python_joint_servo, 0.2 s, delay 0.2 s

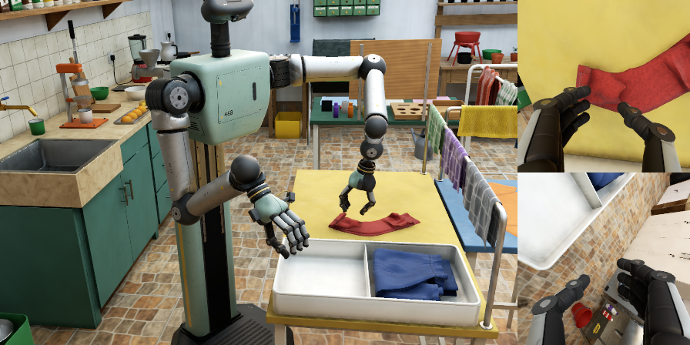R joints 7 5 -6 125 39 -90 -32, 579 -263 222, 66 0 -75, 75 0 66, 40, tips 0 -30 145, 23 28 147, 0 28 147, -23 28 147. L joints 95 50 -125 109 -62 5 -13, 407 275 78, -20 -7 -98, 91 35 -21, 40, tips 0 30 145, 23 -27 147, 0 -28 147, -23 -28 147. Torso joints 815. Base. Camera 1299 -1078 869, -66 65 -37, 71 70 -4
right.servo_j([0.123, 0.080, -0.109, 2.184, 0.689, -1.573, -0.553])
right.gripper.move(0.040)
right.move_thumb(0.000, -0.030, 0.145)
right.move_index(0.023, 0.028, 0.147)
right.move_middle(0.000, 0.028, 0.147)
right.move_ring(-0.023, 0.028, 0.147)
left.servo_j([1.650, 0.871, -2.180, 1.898, -1.083, 0.084, -0.223])
left.gripper.move(0.040)
left.move_thumb(0.000, 0.030, 0.145)
left.move_index(0.023, -0.027, 0.147)
left.move_middle(0.000, -0.028, 0.147)
left.move_ring(-0.023, -0.028, 0.147)
torso.move(0.815)
base.move(0.000, 0.000, 0.000)

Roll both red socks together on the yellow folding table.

right.servo_j([0.125, 0.087, -0.113, 2.187, 0.690, -1.578, -0.547])
right.move_ring(-0.023, 0.027, 0.146)
left.servo_j([1.634, 0.929, -2.172, 2.088, -1.073, -0.133, -0.135])
left.gripper.move(0.030)
left.move_thumb(0.000, 0.024, 0.144)
left.move_index(0.023, -0.023, 0.147)
left.move_middle(0.000, -0.025, 0.146)
left.move_ring(-0.023, -0.025, 0.146)
torso.move(0.813)
